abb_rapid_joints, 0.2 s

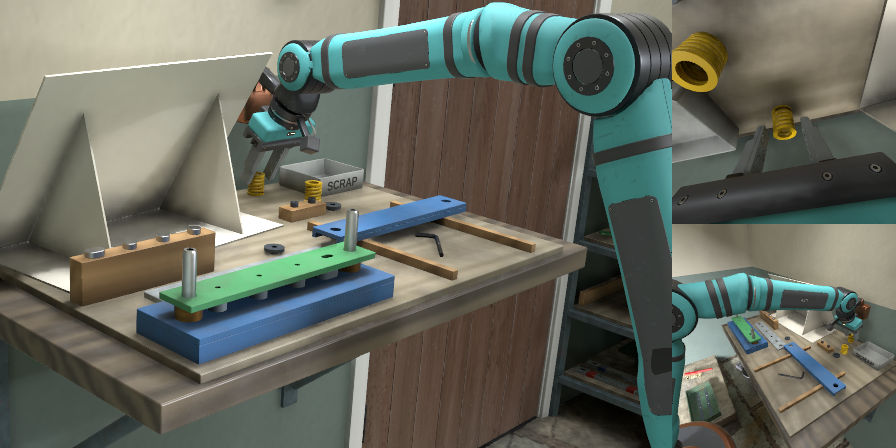R joints -20 19 85 3 48 -5, 886 316 50, 42 20 -88, -41 91 0, 43. Base. Camera -734 896 493, 87 -39 -29, -39 -92 7
MoveAbsJ [-20.5,18.6,85.2,2.7,48.2,-5.0], vmax, fine, tool0;
g_MoveTo 42.9;
Set_base [0.0,0.0,0.0];

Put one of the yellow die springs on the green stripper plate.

MoveAbsJ [-20.5,18.8,85.6,2.7,47.7,-5.1], vmax, fine, tool0;
Set_base [-0.1,-0.1,0.0];
